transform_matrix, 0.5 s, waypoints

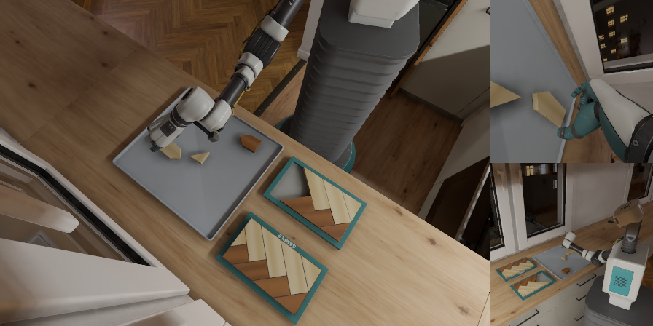R 528 -577 70, -25 -46 -85, 87 -49 1, 51, tips 15 2 125, 15 92 126, 6 43 74, -10 40 66, -21 39 60. Base. Camera 883 -207 851, -39 -11 -91, -24 97 -1
matrix: 0.421 0.873 -0.246 0.528 0.743 -0.487 -0.458 -0.577 -0.520 0.010 -0.854 0.070; gripper: 0.051; thumb: 0.015 0.002 0.125; index: 0.015 0.092 0.126; middle: 0.006 0.043 0.074; ring: -0.010 0.040 0.066; little: -0.021 0.039 0.060
base: 0.000 0.000 0.000

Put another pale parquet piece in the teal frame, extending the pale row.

matrix: 0.377 0.897 -0.231 0.528 0.749 -0.442 -0.493 -0.581 -0.544 0.013 -0.839 0.054; thumb: 0.015 0.001 0.125; little: -0.022 0.039 0.059
